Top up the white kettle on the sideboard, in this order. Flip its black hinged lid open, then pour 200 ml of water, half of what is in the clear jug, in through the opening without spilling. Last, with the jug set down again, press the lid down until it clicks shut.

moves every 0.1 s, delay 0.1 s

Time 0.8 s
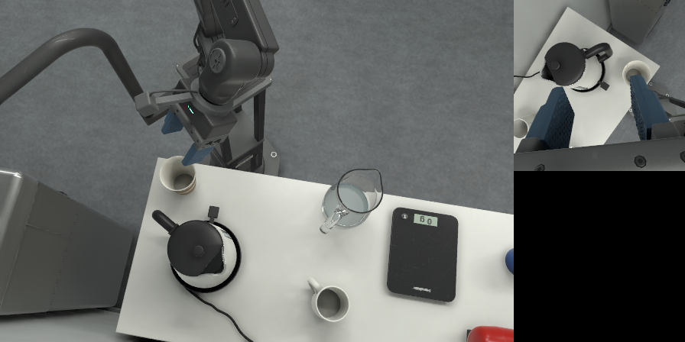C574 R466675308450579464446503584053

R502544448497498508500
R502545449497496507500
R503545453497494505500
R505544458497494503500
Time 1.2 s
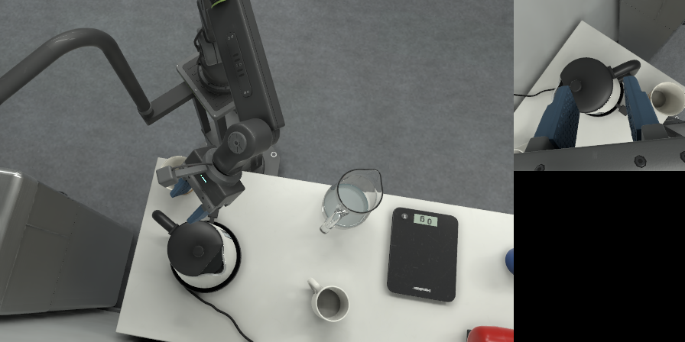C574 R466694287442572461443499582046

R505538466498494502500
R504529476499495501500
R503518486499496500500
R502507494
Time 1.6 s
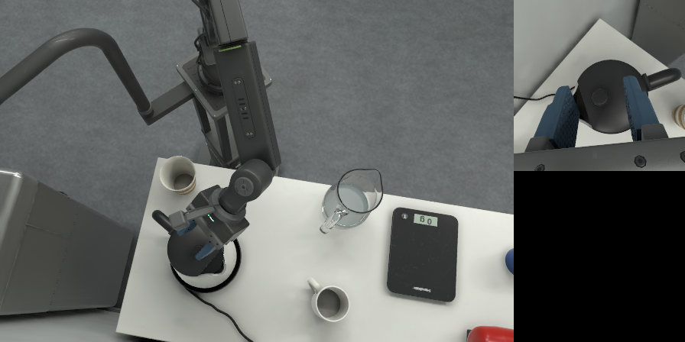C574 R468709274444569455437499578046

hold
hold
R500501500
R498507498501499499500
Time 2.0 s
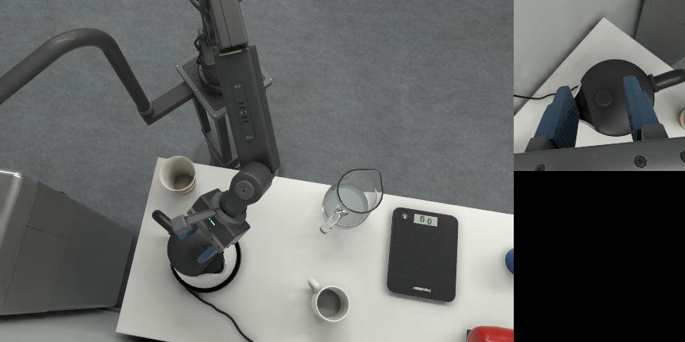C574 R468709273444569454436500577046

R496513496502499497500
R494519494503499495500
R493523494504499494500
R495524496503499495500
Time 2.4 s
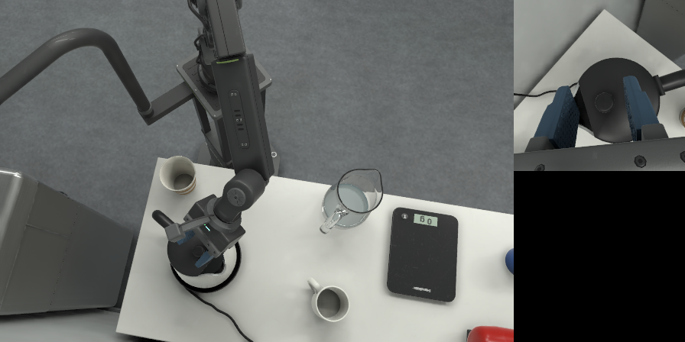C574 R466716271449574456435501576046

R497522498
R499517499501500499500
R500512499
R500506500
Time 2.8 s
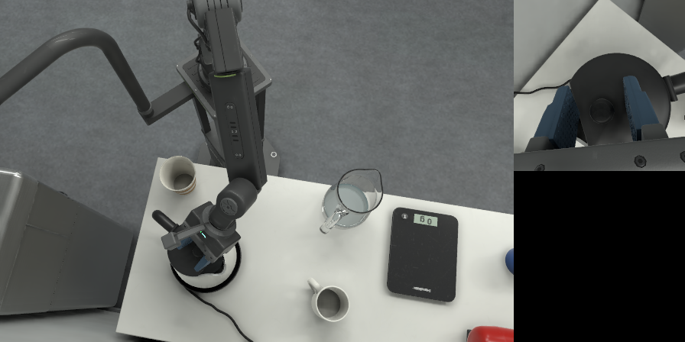C574 R465724270452577457435501576046

hold
R500500500
hold
R500500500500500500469
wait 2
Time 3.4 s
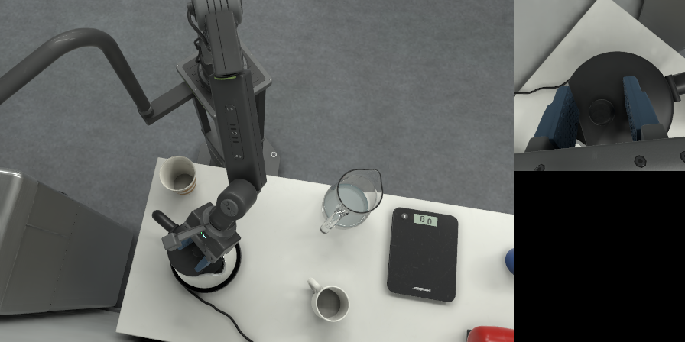C574 R465725270452577457435501576046

hold
hold
hold
hold
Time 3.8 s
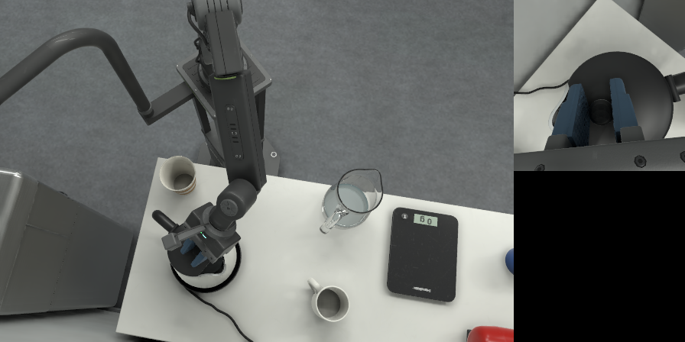C574 R465725270452577457435501576023

hold
hold
R500500500500500500490
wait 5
R499498500498500497500
R499495501496500494500
R498493502495500490500
R497492502494501488500
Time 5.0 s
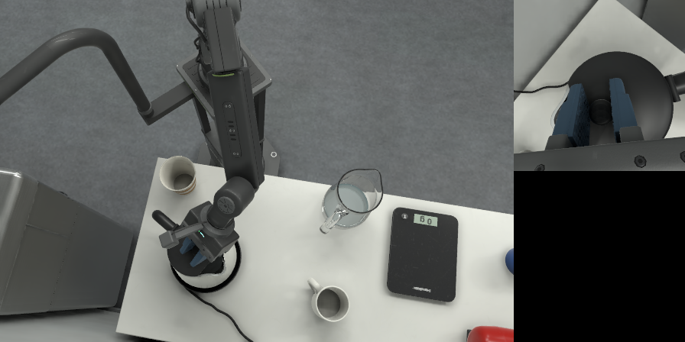C574 R465724270455577455435506576023

R496491503492501486500
R495490504491501485500
R495490504491501485500
R494491505491501486500
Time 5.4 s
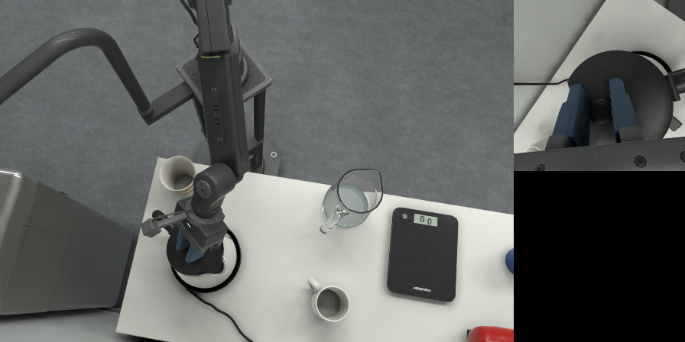C574 R463721272471579445438528573023

R494491505490501487500
R493492506489501487500
R492492506489501487500
R492493507488502488500
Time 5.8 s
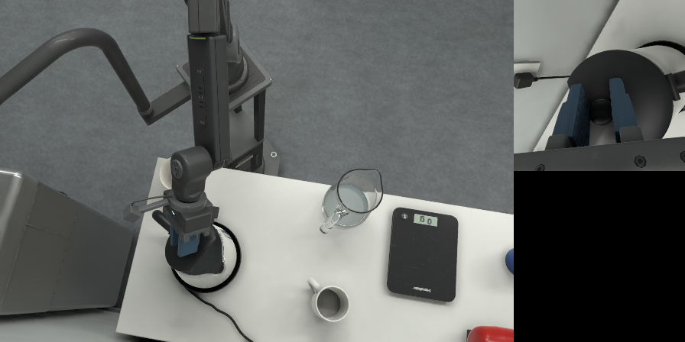C574 R461717274487573433447552567023

R492494507488503488500
R491494508487504488500
R490495508487505489500
R490496508488506489500
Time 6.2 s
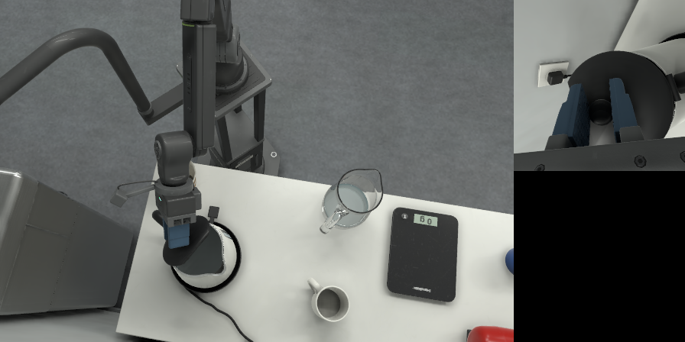C574 R458714276497560420460572556023

R490497508489507489500
R489498508489508489500
R489499509489509489500
R489500509490510489500
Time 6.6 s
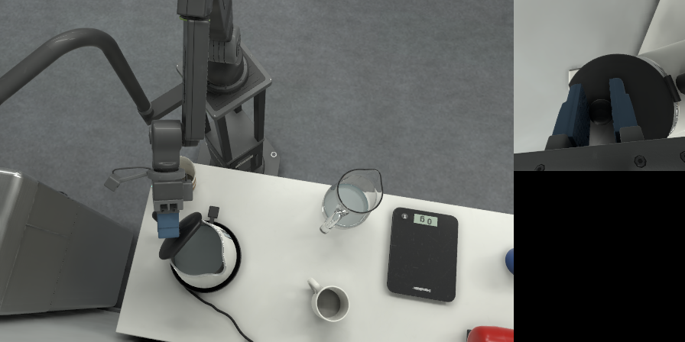C574 R454712280498544410477587543023

R490501508492510489500
R491502507494509490500
R493502506496507492500
R495502504498505495500
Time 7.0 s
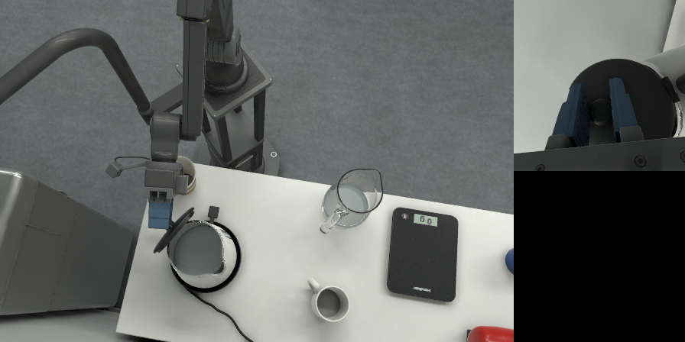C574 R450712283492531405496595531023

R497502502500503497500
hold
hold
hold
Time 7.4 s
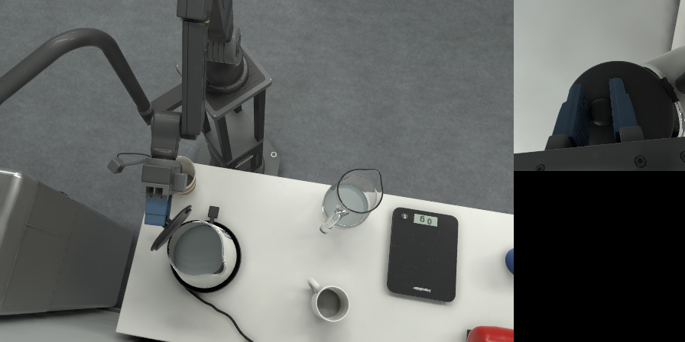C574 R449712284489528405503596528023

R500501500502500500519
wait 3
R500501500501500500500
R500500500
hold
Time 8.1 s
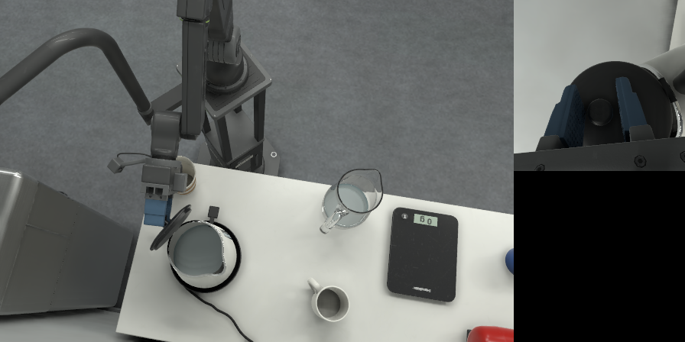C574 R448712284489529405503596529038

hold
hold
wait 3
R497499503499502500500
R491498510498504501500
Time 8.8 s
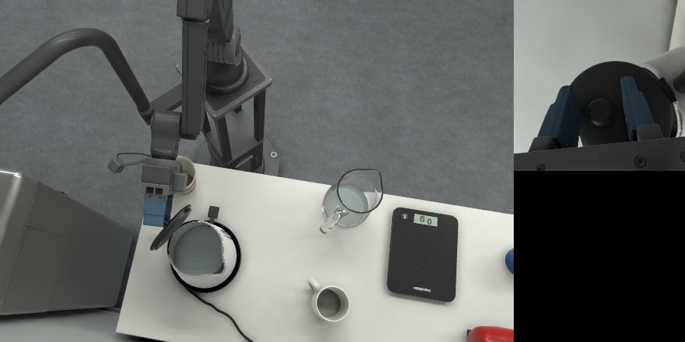C574 R448712284488529405503596529042

R481496513499507500500
R472495508503511498500
R470487494507511494500
R475474476509508491500
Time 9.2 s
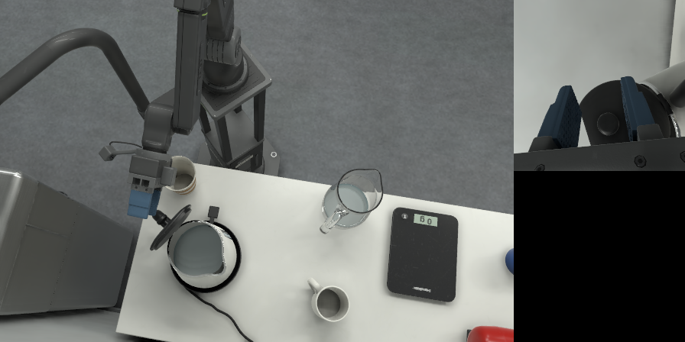C574 R440710288478531408508595530042

R487464464508505489500
R504460458506500489500
R523464457507496489500
R538475458509494488500
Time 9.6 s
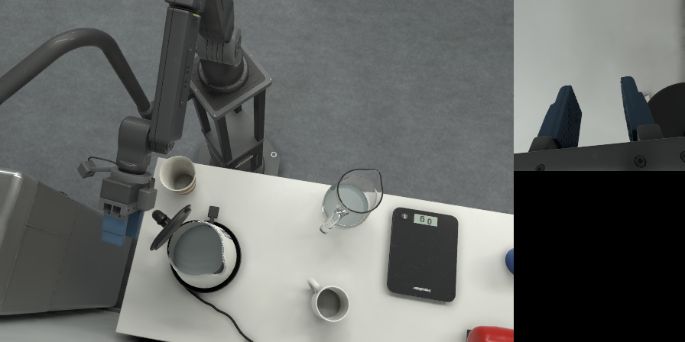C574 R437695273480544413523589540042

R549488462512493488500
R556500468514493489500
R560511474516493490500
R561518480517493491500
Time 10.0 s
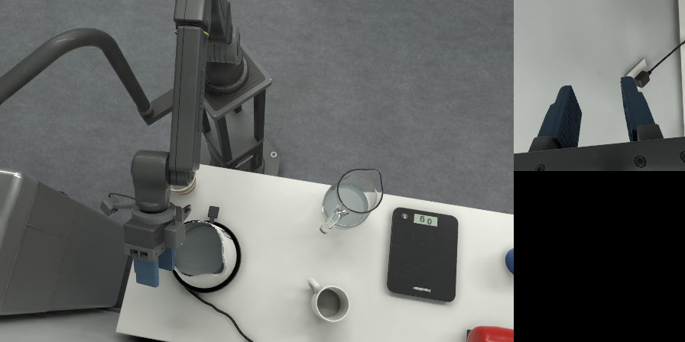C574 R458692257497562421533575557042

R562523485518493492500
R561526490519494494500
R560529495519495496500
R559530499519496498500
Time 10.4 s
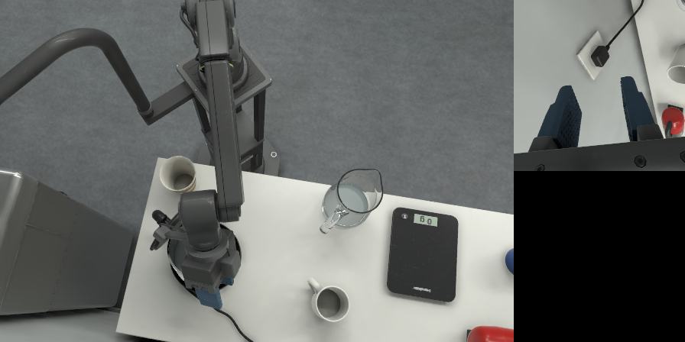C574 R483701251510580441534553578042

R558532503519497499500
R557533508520498501500
R555534512520498503500
R554534515520498505500
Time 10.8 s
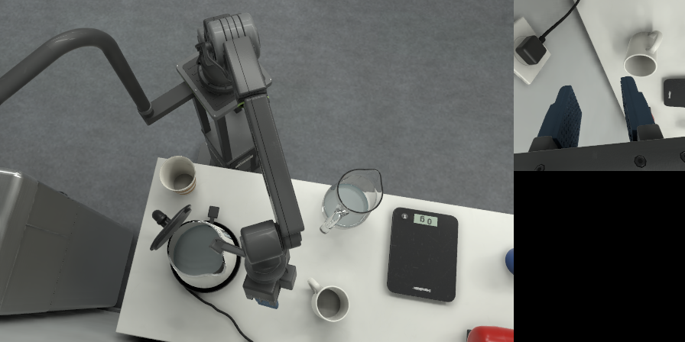C574 R508715253512594467531528591042

R551535519519499507500
R549536523519501510500
R546536527519502514500
R542537531519502518500
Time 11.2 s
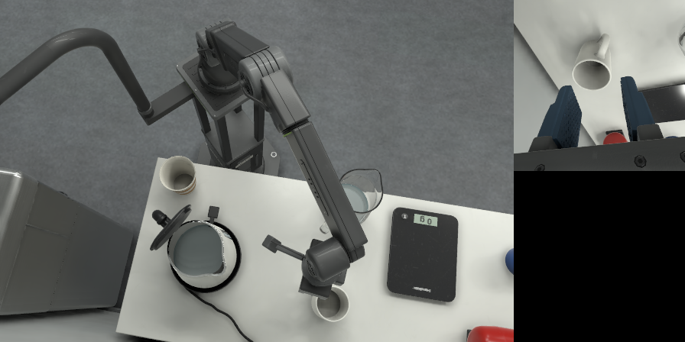C574 R529730261500600495529505595042

R534535533518503522500
R524532534516505527500
R514525530513505528500
R504518524510505527500
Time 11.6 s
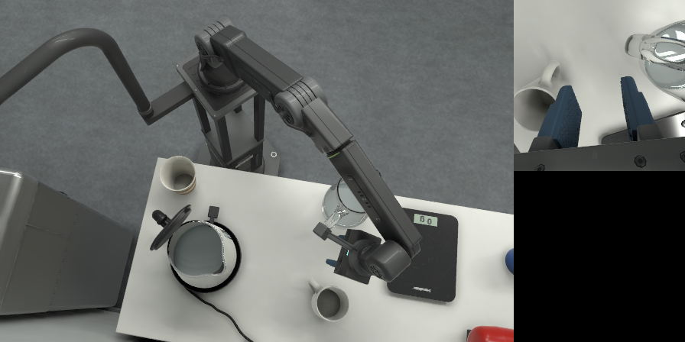C574 R543744275467592521536492593042

R498511518507505523500
R496506513504504518500
R497503507502502511500
R498501502501501505500
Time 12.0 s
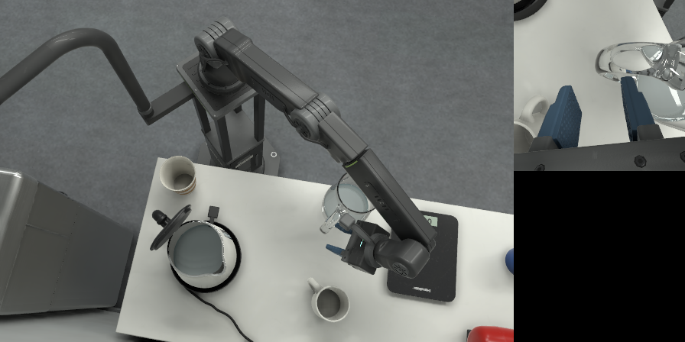C574 R542748282443576531543496590042

hold
R500500500
hold
R498502502500501501500
R494505504502503503500
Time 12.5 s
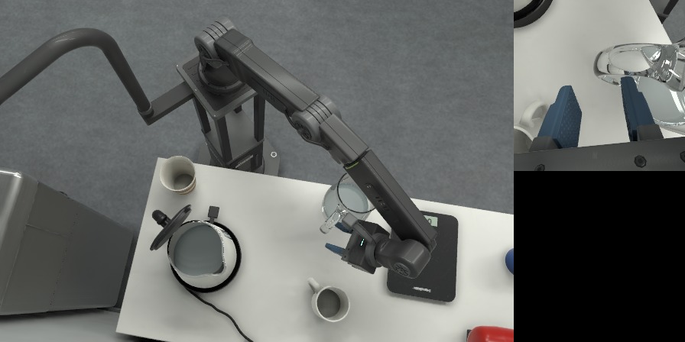C574 R542748282441574532544496590042

R489507507503505504500
R487509509504506504500
R487508510503506504500
R489508510503507504500
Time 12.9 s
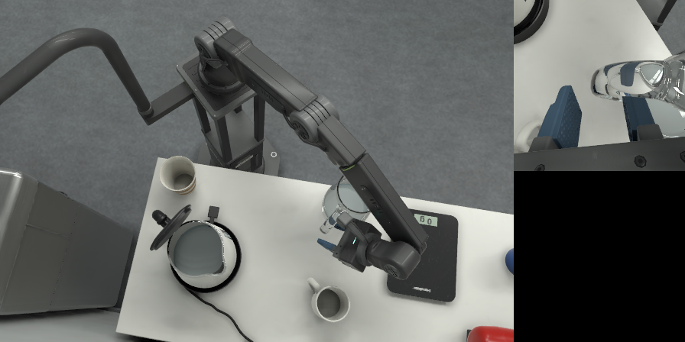C574 R538752286440569540551495586042

R491506509503507503500
R493504507502505502500
R496501504501503501500
R498501503501502501500
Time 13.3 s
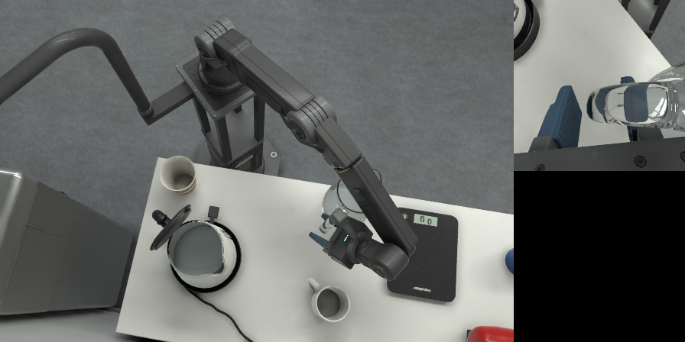C574 R534754289441565547558494581042

hold
hold
R500502500
hold
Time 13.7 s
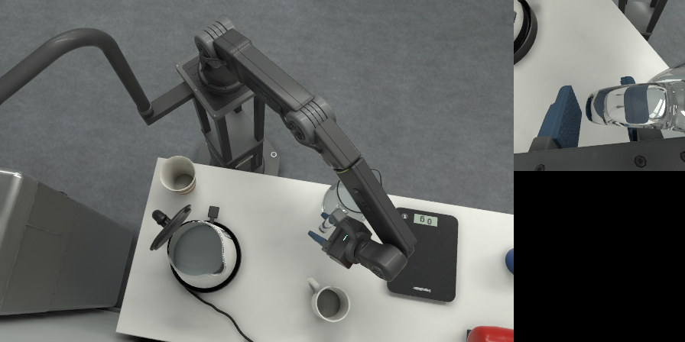C574 R534753289441565549559494580042

hold
R500501500499499500460
R500501500499499500460
R500501500500499500460
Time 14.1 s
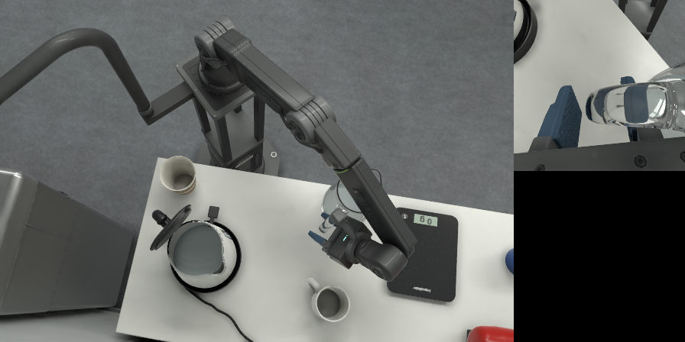C574 R534754289441565548559494580042

R500501500500499500462
hold
R499501500
hold
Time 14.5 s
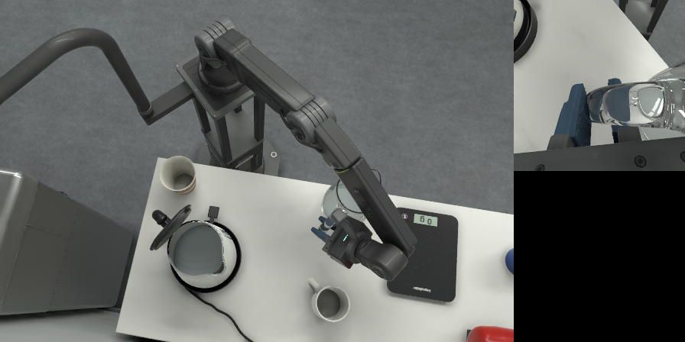C574 R534754289441565548559494581020

hold
R499501500500500500500
hold
hold
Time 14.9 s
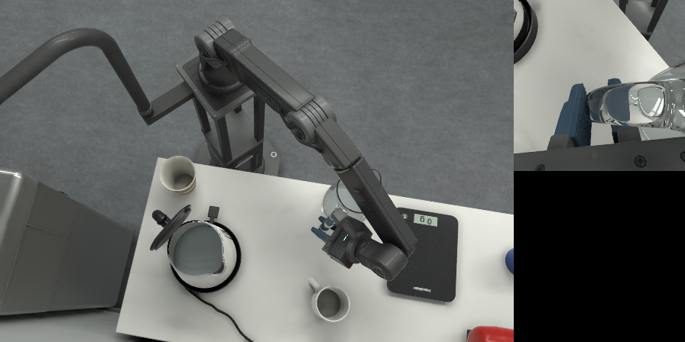C574 R534754289441565548559494580020

R498495501500501500500
R497490503500503499500
R496487504501505499500
R496488506503507497500
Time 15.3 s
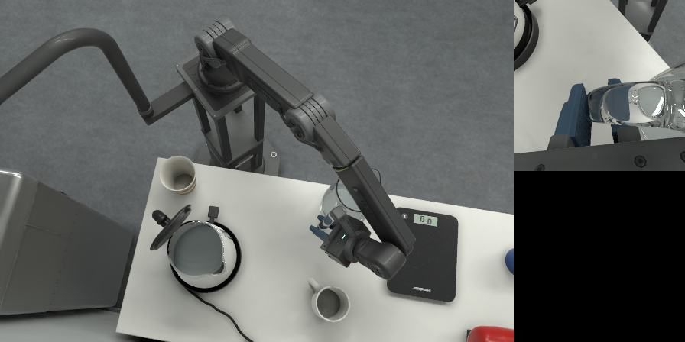C574 R533752290441565548562497579020

R496487507505508495500
R496489507505508495500
R496492507504508496500
R496495508504508497500
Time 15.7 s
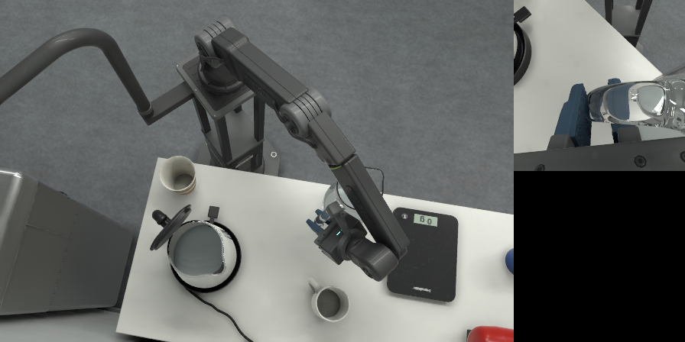C574 R531749293449565557570494571020

R496494508504507496500
R496494508504507496500
R496495507504508496500
R497496507504508496500
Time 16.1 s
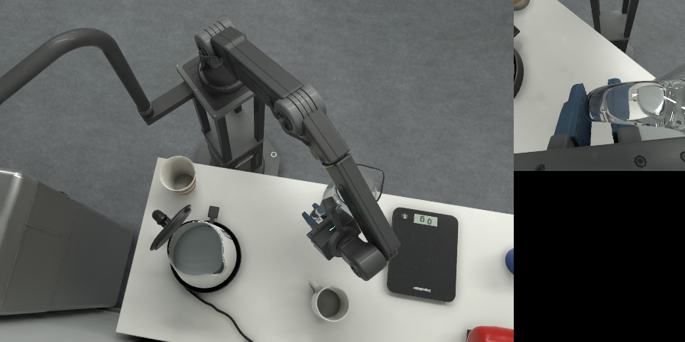C574 R529748297456564563578492563020

R497496506503507497500
R498496505502505497500
R499498503
R501498501502501496500
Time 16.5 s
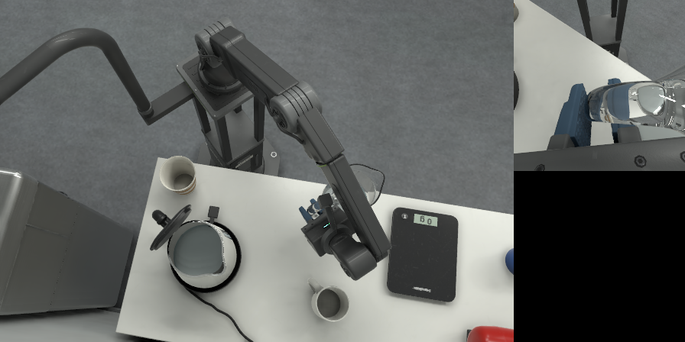C574 R527747299462563568583491555020

R501497500
R501497499502500496500
R500497500502500496500
R499496502502503496500
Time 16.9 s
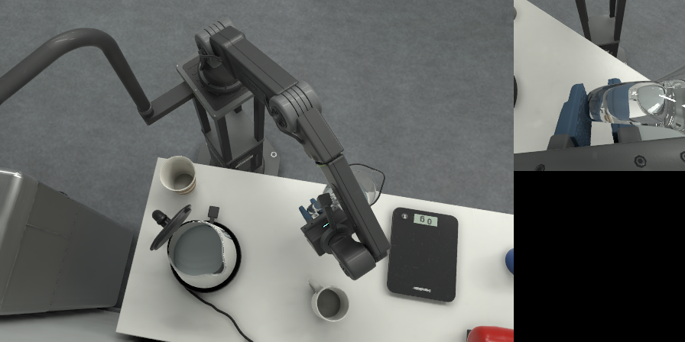C574 R528747299462563568583490555020

R498494504502506497500
R498492505502510498500
R497491507503512498500
R495490509503515498500
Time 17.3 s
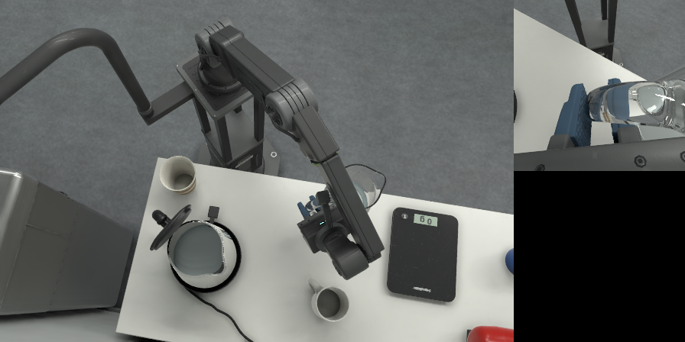C574 R527746301469562572589491545020

R495488510503517498500
R495488510502518498500
R494487510502518498500
R494486509502519499500
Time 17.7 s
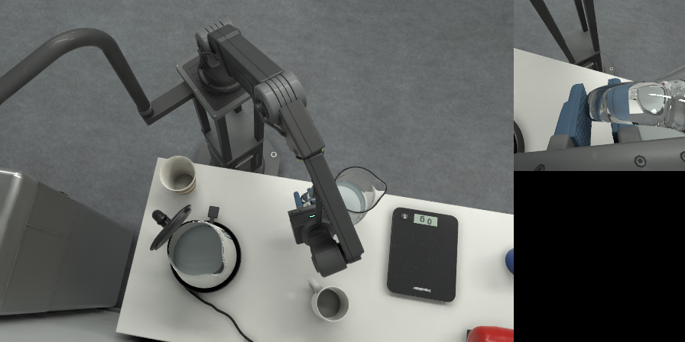C574 R524742306487560579597493522020

R495486508502519498500
R495486506501519498500
R495486505501518498500
R495486504501518499500
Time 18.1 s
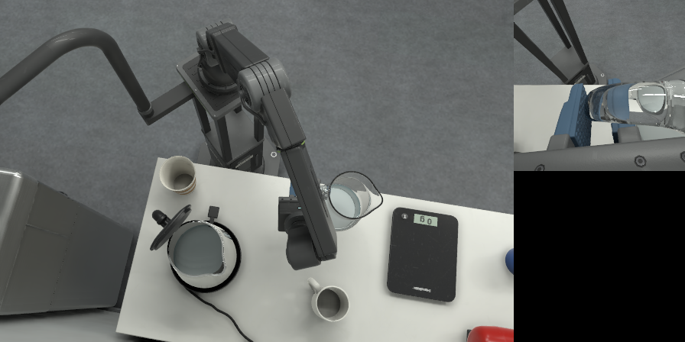C574 R522738309505559581600495497020

R496486503500518499500
R496486502500519499500
R496486501499519499500
R496487501499518499500
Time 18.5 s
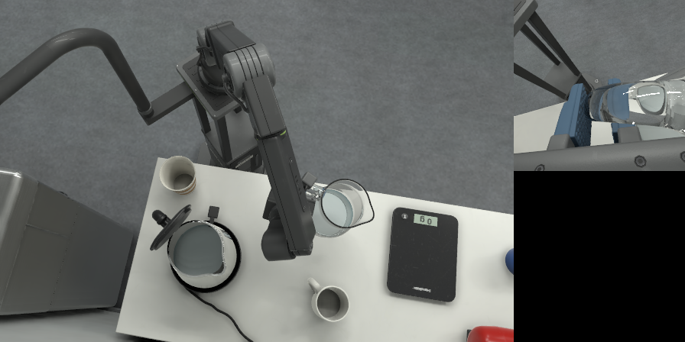C574 R520733311528558577594500466020

R496487500500518499500
R495488500500518500500
R495488500500518500500
R495488499501518500500
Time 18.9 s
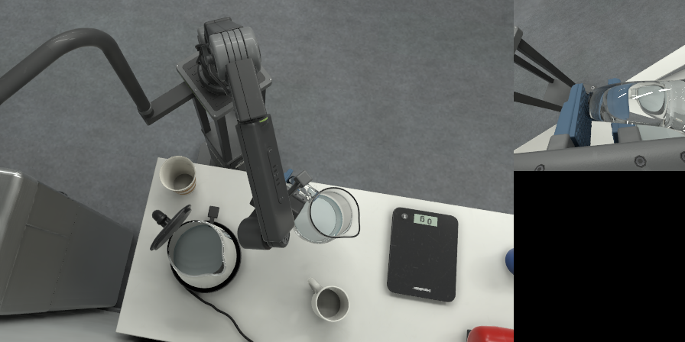C574 R518728312545558568581505442020

R495488498501518500500
R495488498502518501500
R495488498502518501500
R495488498502518501500
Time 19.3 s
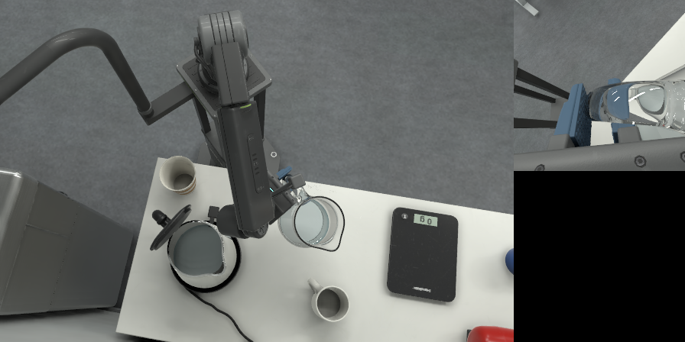C574 R516724311560557557562512423020

R495489498502517500500
R494489498503517500500
R494489497503517500500
R494489497504518501500
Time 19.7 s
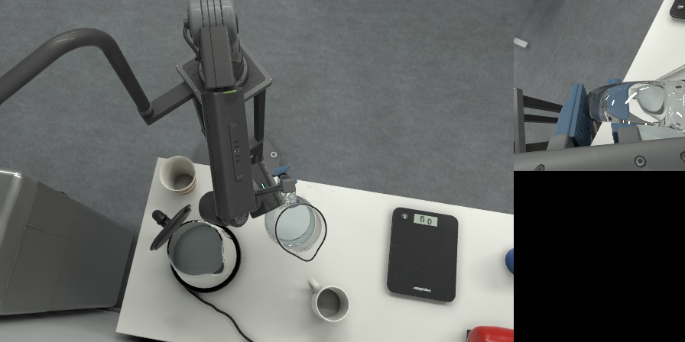C574 R514721311571554544539520410020

R494490497504517501500
R494490497505517500500
R495490497505517499500
R495489497505517499500
